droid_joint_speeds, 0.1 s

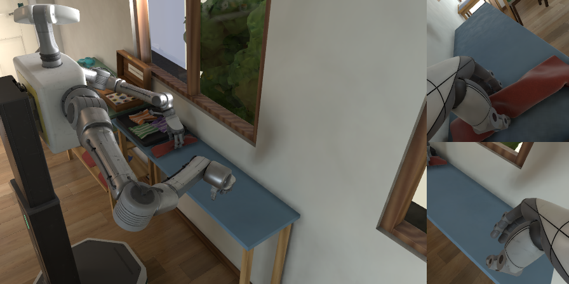R joints -20 76 -3 122 78 -40 7, 436 -455 142, -8 25 -97, 95 31 0, 30, tips 15 27 134, 26 74 136, 7 74 135, -11 43 71. L joints 45 38 -64 91 81 -51 -42, 586 79 21, 0 0 -100, 0 100 0, 34, tips 14 -24 135, 27 -74 137, 7 -74 136, -11 -44 71. Torso joints 810. Base. Camera -286 -1313 1137, 52 64 -56, 79 -62 3

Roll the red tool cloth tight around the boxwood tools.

[0.00, 0.00, 0.00, 0.00, 0.00, 0.00, 0.00, 0.71, 0.000, 0.000, 0.000, 0.000, 0.000, 0.000, 0.000, 0.000, 0.000, 0.000, 0.000, 0.000, 0.00, 0.00, 0.00, 0.00, 0.00, 0.00, 0.00, 0.82, 0.000, 0.000, 0.000, 0.000, 0.000, 0.000, 0.000, 0.000, 0.000, 0.000, 0.000, 0.000, 0.000, 0.000, 0.000, 0.00]
